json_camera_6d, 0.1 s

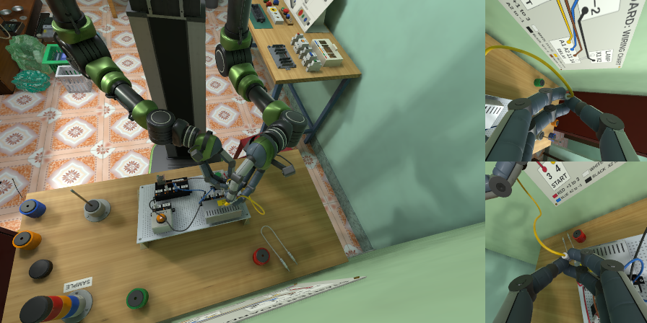R -42 57 643, 53 83 18, -85 50 18, 0, tips 0 -5 144, 12 10 147, -12 1 144. L -22 77 496, -56 82 -11, -26 -30 -92, 0, tips 0 6 145, 12 -9 145, -12 -1 143. Base. Camera 801, 13 -50 -86
{"right": {"position": [-0.042, 0.057, 0.643], "rotation": [-0.057, 0.252, -0.966, -0.848, 0.499, 0.180], "gripper": 0.000, "thumb": [0.000, -0.005, 0.144], "index": [0.012, 0.010, 0.147], "middle": [-0.012, 0.001, 0.144]}, "left": {"position": [-0.022, 0.077, 0.496], "rotation": [0.784, 0.484, -0.387, -0.265, -0.303, -0.915], "gripper": 0.000, "thumb": [0.000, 0.006, 0.145], "index": [0.012, -0.009, 0.145], "middle": [-0.012, -0.001, 0.143]}, "base": [0.000, 0.000, 0.000]}

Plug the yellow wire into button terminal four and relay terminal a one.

{"right": {"position": [-0.052, 0.045, 0.660], "rotation": [0.005, 0.212, -0.977, -0.844, 0.524, 0.110], "gripper": 0.000, "thumb": [0.000, 0.008, 0.137], "index": [0.012, -0.008, 0.137], "middle": [-0.012, -0.006, 0.140]}, "left": {"position": [-0.036, 0.095, 0.515], "rotation": [0.899, 0.329, -0.288, -0.212, -0.248, -0.945], "gripper": 0.000, "thumb": [0.000, -0.005, 0.140], "index": [0.012, 0.010, 0.135], "middle": [-0.012, 0.004, 0.140]}, "base": [0.000, 0.000, 0.000]}
